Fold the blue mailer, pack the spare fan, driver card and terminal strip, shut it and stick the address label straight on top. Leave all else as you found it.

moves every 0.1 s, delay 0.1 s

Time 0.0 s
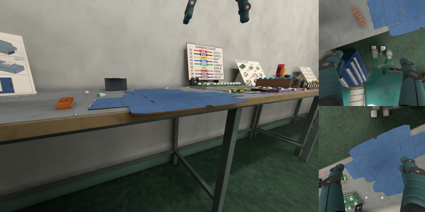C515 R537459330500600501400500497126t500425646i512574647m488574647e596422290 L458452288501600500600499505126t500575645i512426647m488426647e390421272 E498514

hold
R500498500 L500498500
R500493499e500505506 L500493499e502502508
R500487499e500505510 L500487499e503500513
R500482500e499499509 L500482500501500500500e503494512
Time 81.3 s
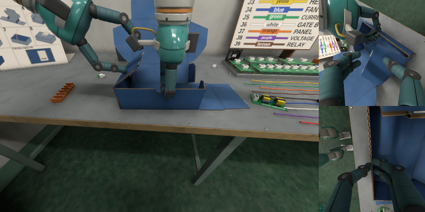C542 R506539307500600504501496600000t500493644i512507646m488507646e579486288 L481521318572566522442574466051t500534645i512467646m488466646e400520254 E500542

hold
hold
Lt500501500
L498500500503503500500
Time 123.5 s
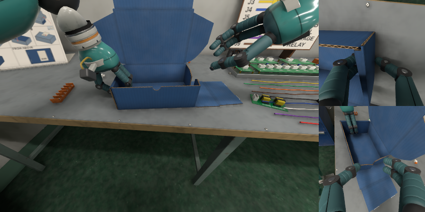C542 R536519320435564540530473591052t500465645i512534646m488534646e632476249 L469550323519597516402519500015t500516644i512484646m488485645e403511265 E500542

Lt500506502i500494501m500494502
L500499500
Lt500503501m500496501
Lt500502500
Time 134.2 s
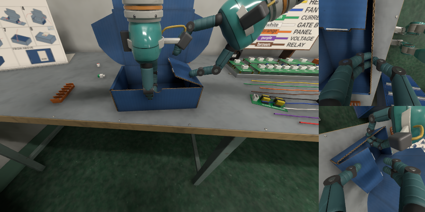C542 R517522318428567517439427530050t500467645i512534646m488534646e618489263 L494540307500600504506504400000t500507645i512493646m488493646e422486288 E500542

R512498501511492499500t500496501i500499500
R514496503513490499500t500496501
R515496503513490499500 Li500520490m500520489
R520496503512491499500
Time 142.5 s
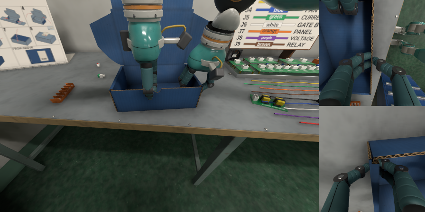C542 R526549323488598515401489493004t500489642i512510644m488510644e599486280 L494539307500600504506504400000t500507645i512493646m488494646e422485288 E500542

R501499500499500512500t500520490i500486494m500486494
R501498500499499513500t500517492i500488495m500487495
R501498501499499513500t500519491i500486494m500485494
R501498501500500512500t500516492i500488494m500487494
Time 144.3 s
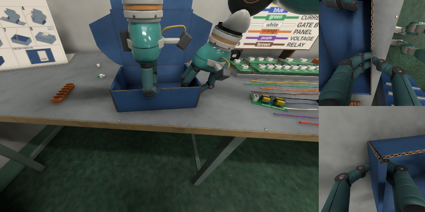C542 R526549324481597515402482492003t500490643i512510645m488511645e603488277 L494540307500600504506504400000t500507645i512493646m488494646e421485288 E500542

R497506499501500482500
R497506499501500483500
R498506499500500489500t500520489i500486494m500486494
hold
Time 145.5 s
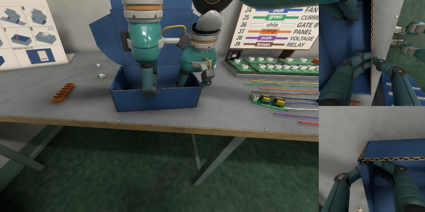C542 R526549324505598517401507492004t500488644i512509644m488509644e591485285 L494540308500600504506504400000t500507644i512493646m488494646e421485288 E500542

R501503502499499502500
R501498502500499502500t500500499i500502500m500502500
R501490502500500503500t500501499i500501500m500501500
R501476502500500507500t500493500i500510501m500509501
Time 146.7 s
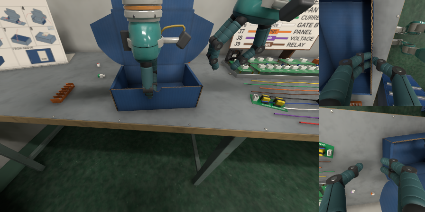C542 R546524320488598515401488499043t500469646i512529647m488529646e614472273 L494540310500600504504504400000t500507644i512493646m488494646e421485288 E500542

R555496488498507497500t500497500i500504500m500504500 L496502520500505500500t500481490i500515494m500515493
R553498489499506497500t500492500i500508500m500508500 L498502513500504500500t500493497i500505498m500505498
R550500490499505497500t500497500i500504500m500504500 Lt500501500i500499500m500499500
R549502490499504497500t500492500i500508500m500508500 L499502502t500502500i500498500m500498500
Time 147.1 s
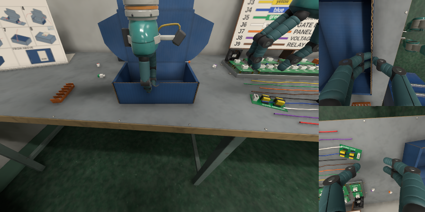C542 R570522315493599514401492509055t500463646i512536647m488536646e627465258 L493539315501600503498503400000t500508645i512493647m488493646e422484288 E500542

R548503490499504498500t500497500i500504500m500504500 Lt500499500i500500499m500500499
R548504490499504498500t500492500i500508500m500508500 L499501501t500500499i500499500m500499500
R548503490499505498500t500497500i500504500m500503500 L500498501t500503499i500496500m500496500
R548503490499505498500t500492500i500508500m500508500 L500490501t500511499i500488500m500488500
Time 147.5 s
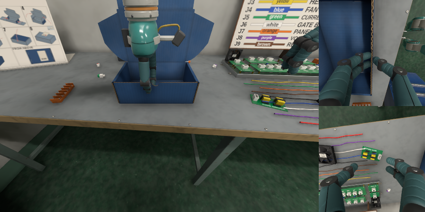C542 R593523310497599513401495516070t500456646i512543647m488543646e636457241 L492540316501600504498504400003t500510645i512490646m488491646e422484288 E500542

R548503490499504498500t500496500i500503500m500504500 L499481500t500507500i500495500m500494500
R548504490499504498500t500492500i500507500m500508500 L492474501500503500500t500510501i500490500m500490501
R548504490499504497500t500496500i500504500m500504500 L483472502500509501500t500505501i500495500m500495501
R548503489499504497500t500493500i500508500m500507500 L469476505500519501500t500506501i500493500m500493501
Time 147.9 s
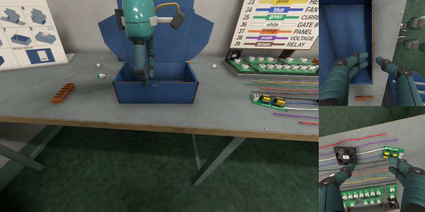C542 R611525307500599512402498521081t500450646i512548647m488549647e638452233 L490531316501600504494504400020t500520645i512482646m488482646e420480289 E500542

R548503489499505498500t500497500i500503500m500503500 L459482507499528501500
R548503489499505498500t500493500i500507500m500507500 L451487507498531501500t500505500i500495500m500494500
R544503491499504498500 L450489507499532501500m500496500
R527502494i500505500 L448493508499532501500t500505500i500496500m500495500
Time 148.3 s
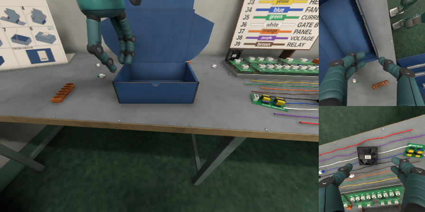C542 R632526302504599510404501528093t500444646i512554647m488555647e638446226 L472523319501600503456503410032t500525646i512476646m488476647e407474285 E500542

R509501498500501499500 L446498508499531501500i500497500
L444503509499529501500t500504500i500496500m500496500
Rm500501500 L443507508499528501500t500504500i500496500m500496500e469492476
L443508508499528501500t500504500i500496500m500496500e472492476
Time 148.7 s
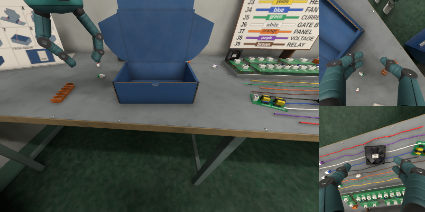C542 R637526302505599510404502530099t500441646i512558647m488557647e638445225 L445523323501600501418502443042t500530646i512471647m488471647e388469273 E500542

L443508508499528501500t500503500i500496500m500496500e475494477
L442509508499528501500t500504500i500496500m500496500e479495478
R500500500 L446509508499526500500
L466505505500517500500
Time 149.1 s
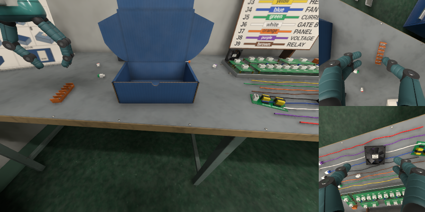C542 R637526302505599510404502529099t500441646i512558647m488558647e638445225 L423526325501600500403501475049t500534646i512468647m488467647e380467266 E500542

L488503501
hold
hold
hold
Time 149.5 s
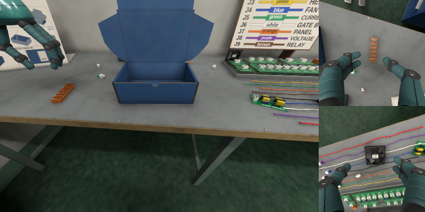C542 R637527301505599510404502530099t500441646i512558647m488558647e638445225 L417527326501600500401501485052t500535646i512466646m488466647e378467262 E500542

hold
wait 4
L501501501
hold
hold
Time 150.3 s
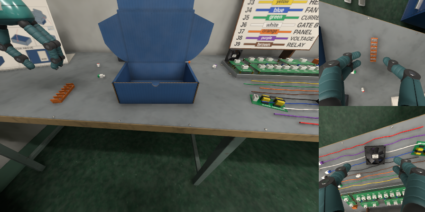C542 R637526301505599510404502530099t500441646i512558647m488558647e638445225 L418528326500600500401500485052t500535646i512466646m488466647e378467263 E500542

hold
R498520505500499501500 L496519502500499500500
R495539510500499502500e502523517 L492538505500498501500m500501500
R495546509t500504500i500498500m500497500e501524518 L494545505t500496499i500503499m500503499
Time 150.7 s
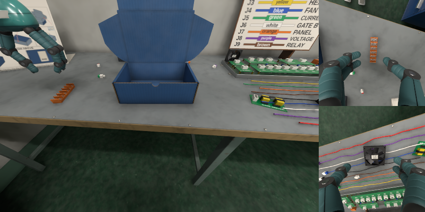C542 R636532303504599510404501529099t500441646i512558647m488558647e639447226 L416533327500600500401500484052t500535646i512466646m488466647e378468263 E500542

R498538506t500502500m500498500 L497538503t500497500i500503500m500504500e503516501
R499532501500500500500t500504500m500497500 L498532500t500495499i500504499m500504499
R501520501t500499500m500499500 L499519501t500487497i500510498m500510498
R499517497t500503500i500497500m500497500 L500519498t500497500i500502500m500502500
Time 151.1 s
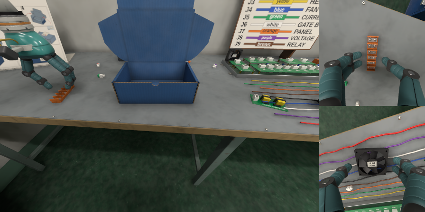C542 R635547305503599510404500529095t500444646i512556647m488556647e639456232 L415548328499600500401499484044t500531645i512470646m488470646e380475264 E500542

R500505500t500499500i500500499m500501500 Lt500502501i500499501m500499501
Rm500501500
Rt500498500i500501500
Rt500503500i500495500m500496500 L500500499t500496500i500504500m500504500
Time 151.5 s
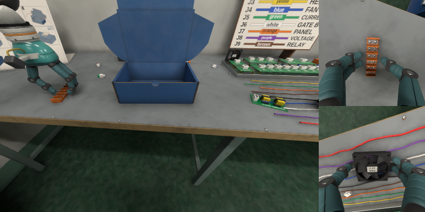C542 R635550305503599510404500529095t500444646i512556646m488555647e639459233 L415551328499600500401499484042t500530645i512471646m488471647e380477264 E500542

Rt500512500i500487501m500488500 Lt500488500i500512500m500512500
Lm500512500
Rt500509500i500488500m500488500 Lt500489500i500512500m500511500
Rt500495500i500501500m500500499 Lt500497499i500502499m500502499
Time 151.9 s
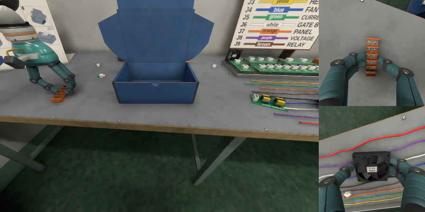C542 R635550305503599510404500529077t500452646i512546647m488547647e639459233 L415551328499600500401499484023t500521645i512480647m488481647e380477264 E500542

Rt500498500i500497500m500498500 Lt500494497i500504498m500505498
Rt500506500i500495500m500495500 Lt500489495i500507497m500508497
Rt500515499i500487499m500487499 Lt500488495i500509497m500509497
Li500510497m500509497
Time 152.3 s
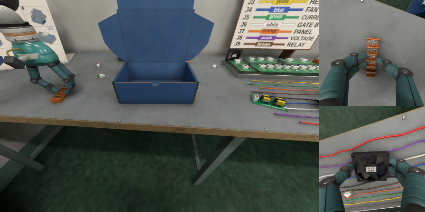C542 R635550305503599510404500529077t500451646i512545647m488544647e639459233 L415551328499600500401499484020t500519644i512481646m488482646e380477264 E500542

Rt500514499i500487499m500487499 Lm500509497
hold
Li500509497
Lt500491497i500507498m500508497
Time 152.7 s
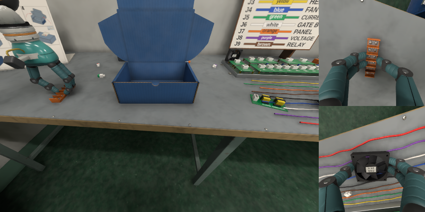C542 R635550305503599510404500529075t500451646i512543647m488543646e639459233 L415551328499600500401499484019t500518644i512482646m488482646e380477264 E500542

Lt500494499i500504499m500505499
Lm500504499
hold
hold
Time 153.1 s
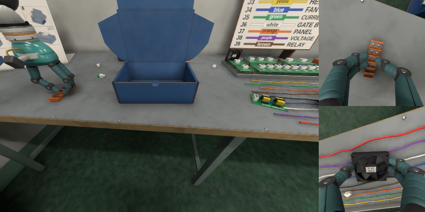C542 R635550305503599510404500529075t500451646i512543647m488543646e639459233 L415551328499600500401499484014t500515644i512484645m488485646e380477264 E500542

R500494500 L500495500
R500488500 L500489500
R500480501 L500480501t500494498i500505499m500505499
R500474500 L500474500
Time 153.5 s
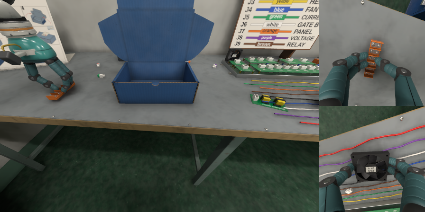C542 R635546305503599510404500529075t500451646i512543647m488543646e639457232 L415547328499600500401499484013t500515644i512484646m488485646e380476264 E500542

R500465500 L500466500
R500460501 L499461500
R499458501 L500457500
R500460500 L500460500
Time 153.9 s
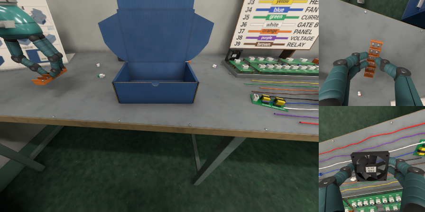C542 R635531305504599510404501529075t500451646i512543647m488543646e639450229 L415532328499600500401500484013t500515644i512484646m488485646e378470263 E500542

R500475500 L500475500t500493498i500506498m500506498
R500492500
Lt500493497
Lm500507498
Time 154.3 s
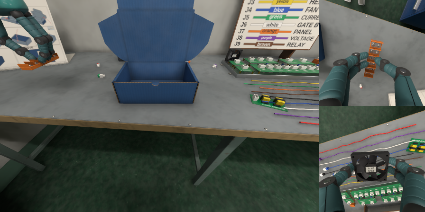C542 R635523305503599510404500529075t500451646i512543647m488543646e638446227 L415523328500600500401500484013t500515645i512485646m488485646e378466263 E500542

hold
Lt500492497i500506498
hold
Lm500507497
hold
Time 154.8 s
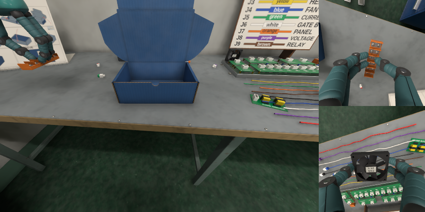C542 R635522305503599510404500529075t500451646i512543647m488543646e638446227 L415523328500600500401500484013t500515644i512485646m488485646e378466263 E500542

Lt500491496i500507497
R496500501 Lm500508497
R475500506500498500500
R452501512500497500500
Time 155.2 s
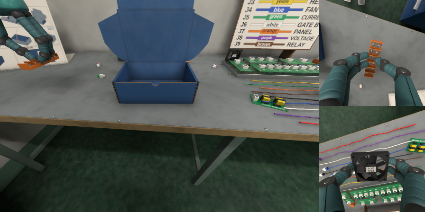C542 R633523305504599510404501529075t500451646i512543647m488543646e638446227 L415523328500600500401500484013t500515644i512485646m488485646e378466263 E500542

R441502515500496500500
R439501515500496500500e495517528
R440501514500496501500
R440501514500496501500
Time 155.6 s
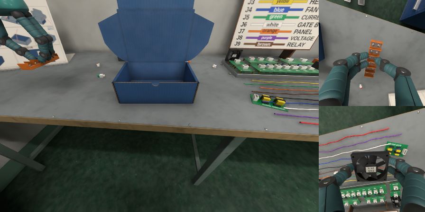C542 R608523311503599510403501523075t500451646i512543647m488543646e637453236 L415524328500600500401500484013t500515644i512485646m488485646e378466263 E500542

R440502514500496501500
R440502514500496500500
R441502514500496500500
R441501514500496500500
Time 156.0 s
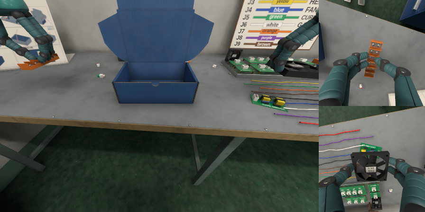C542 R583524317502599510401500517075t500451646i512543647m488543646e631462252 L415524328500600500401500484013t500515644i512485646m488485646e378466263 E500542

R440501514500496500500e468514541
R440502514500497500500e464511540
R440502514500497501500
R441502513500496501500
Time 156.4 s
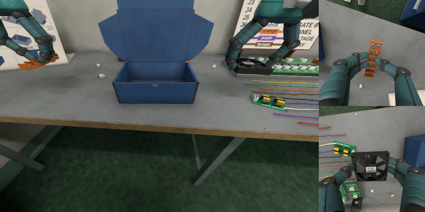C542 R557525323502599510401500512075t500451646i512543647m488543646e617469270 L415524328500600500401500484013t500515644i512485646m488485646e378466263 E500542

R441501514501496500500
R441501514501496500500
R440502514500496500500
R440501514500496500500
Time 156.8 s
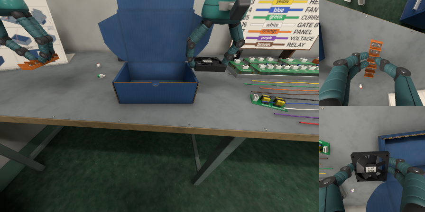C542 R531525329501599510400500506075t500451646i512543647m488543646e598473284 L415524328500600500401500484013t500515644i512485646m488485646e378466263 E500542

R441501513501496500500
R445501512501496501500
R466501507
R489500503
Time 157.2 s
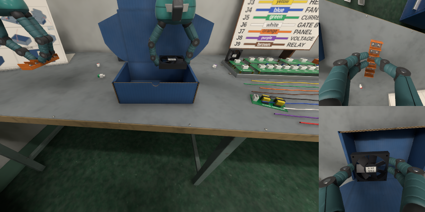C542 R507526334500600510400500500075t500451646i512543647m488543646e574474292 L415524328500600500401500484013t500515644i512485646m488485646e378466263 E500542

hold
hold
hold
hold
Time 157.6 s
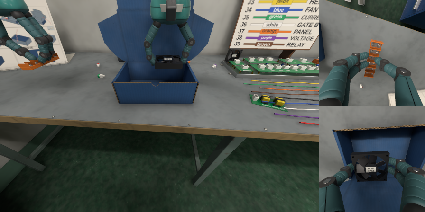C542 R506526335500599510400500500075t500451646i512543647m488543646e571474292 L415524328500600500401500484013t500515644i512485646m488485646e378466263 E500542

hold
R500500500
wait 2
R498512507500500499500
R496525514
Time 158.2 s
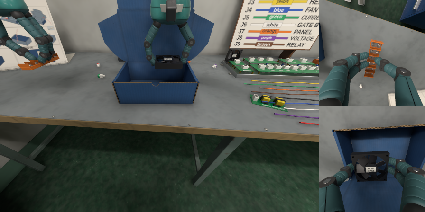C542 R506526335500599511400500500075t500451646i512543647m488543646e571474292 L415524328500600500401500484013t500515644i512485646m488485646e378466263 E500542

R496533514e487511500
R498533510500499500500
R500530505
R500527502
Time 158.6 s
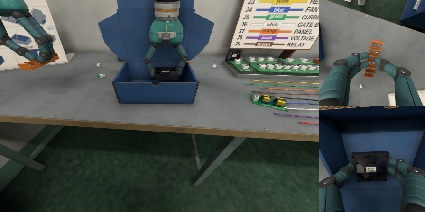C542 R505540340501600510400501500075t500451646i512543647m488543646e566479292 L415524328500600500401500484013t500515644i512485646m488485646e378466263 E500542

R500521501
R500516500
R500509500
hold
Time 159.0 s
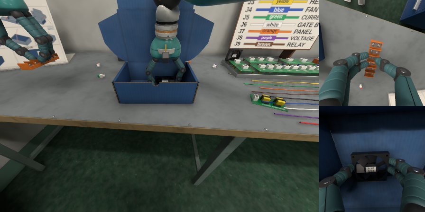C542 R505548341500600510400500500075t500451646i512543647m488543646e564484291 L415523328500600500401500484013t500515644i512485646m488485646e378466263 E500542

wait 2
Rt500507500i500494500m500494500
Rt500499500i500500501m500499500
Rt500499500i500502500m500502500
Rt500498500i500503500m500503500
Rt500497500i500504500m500504500
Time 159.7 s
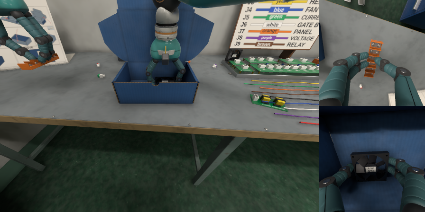C542 R504549341500599510400500500078t500449646i512545647m488544646e564484291 L415524328500600500401500484013t500515644i512485646m488485646e378466263 E500542

Rt500496500i500506500m500506500
Rt500498500
Rt500501500
hold
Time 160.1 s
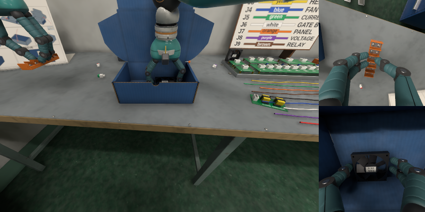C542 R505549341500599510400500500087t500446646i512550647m488550646e564484291 L415524328500600500401500484013t500515644i512485646m488485646e378466263 E500542

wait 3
R500484499
R501467498
R504457495
R508459490t500499500i500502499m500502500
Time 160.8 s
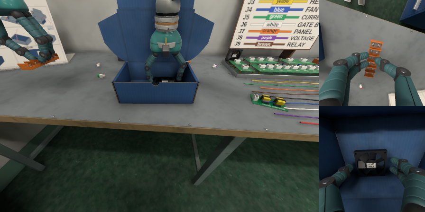C542 R505542340500599510400500500086t500448646i512551647m488550646e566481292 L415523328500600500401500484013t500515644i512485646m488485646e378466263 E500542

R518464485499503500500
R530472479499505500500t500497500i500503500m500503500e537486496
R541481475498505500500i500502500e546490491
R548488475498506500500t500497500i500503500m500503500e550494485
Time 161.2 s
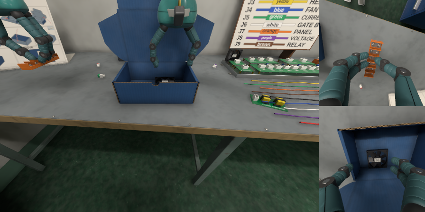C542 R512526334500599510400500503089t500447646i512553646m488552647e577474291 L415524328500600500401500484013t500515644i512485646m488485646e378466263 E500542

R553494479497507500500
R555498484497508501500t500498500i500503500m500503500
R557502488497509500500t500498500i500502500
R558503491497509500500t500497500i500502500m500503500
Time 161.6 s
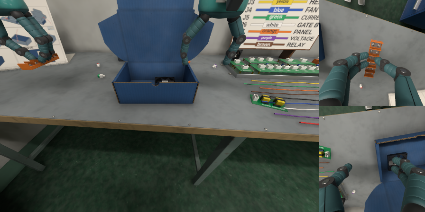C542 R535523325501600507401500513094t500444646i512555647m488555647e599472283 L415524328500600500401500484013t500515644i512485646m488485646e378466263 E500542

R558503493497509500500t500498500
R559503492497509500500t500497500i500503500m500503500
R559503492498510500500i500502500m500502500
R558504492498509501500t500497500i500503500m500502500
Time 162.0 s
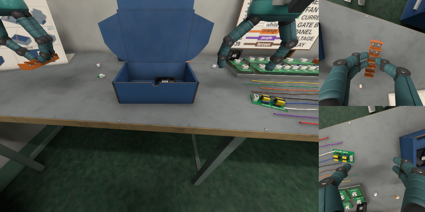C542 R560524321501600504404500527099t500441646i512557647m488558647e616470271 L415524328500600500401500484013t500515644i512485646m488485646e378466263 E500542

R558503492497509501500e526487469
R555503492497509500500t500499500e521486472
R534502495m500501500
hold
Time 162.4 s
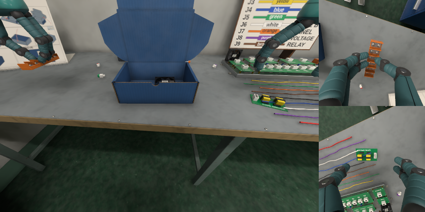C542 R584526318500600500408500540104t500439646i512560647m488559647e628465257 L415524328500600500401500484013t500515644i512485646m488485646e378466263 E500542

hold
hold
hold
hold
